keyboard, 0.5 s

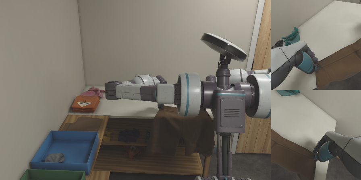R 551 956 1819, 0 98 -21, 4 21 98, 0, tips 21 49 154, 29 68 155, 5 62 154. L 211 960 1831, -1 98 -22, -5 -22 -97, 0, tips 22 -46 154, 31 -63 155, 4 -58 154. Base. Camera 1815, 0 41 91, 100 0 0

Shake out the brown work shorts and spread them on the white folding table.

R> d2 f3 w59 k3 L> d3 f4 w60 k3
